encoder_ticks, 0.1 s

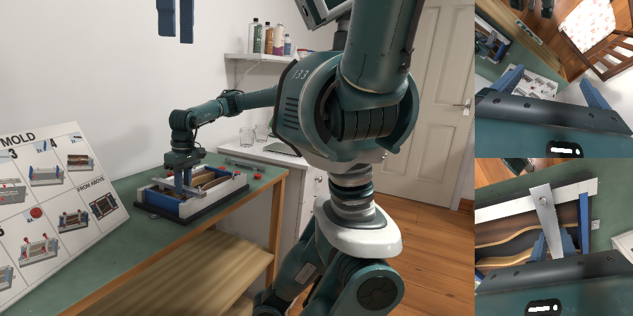R joints 73 39 -87 109 -105 87 -80, 410 -131 902, 0 1 -100, 49 87 0, 26. L joints -11 136 47 101 -38 103 -138, 331 252 1308, 0 0 -100, 0 100 0, 110. Torso joints 431. Base. Camera 223 721 1262, 3 -96 -28, -100 -4 4
2879,2490,1054,3292,855,3033,1140,26,1924,3596,2581,3195,1611,3223,473,110,431,0,0,2048

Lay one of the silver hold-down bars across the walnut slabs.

2880,2491,1055,3294,855,3034,1141,1,1924,3596,2581,3194,1611,3223,473,110,431,0,0,2048
